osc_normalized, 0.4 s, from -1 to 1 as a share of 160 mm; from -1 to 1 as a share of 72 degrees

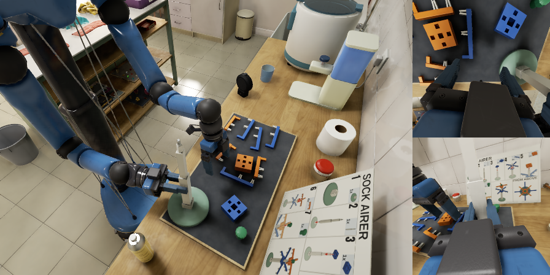R 646 -143 1189, 95 31 5, 32 -95 0, 26. L 675 16 1138, 22 -8 -97, -10 -99 6, 94. Base. Camera 889 -403 1832, -34 55 -76, 85 53 0

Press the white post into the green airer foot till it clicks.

[0.000, -0.003, 0.114, 0.000, 0.000, 0.000, 0.71, 0.000, 0.000, 0.000, 0.000, 0.000, 0.000, -1.00, 0.000, 0.000, 0.000]
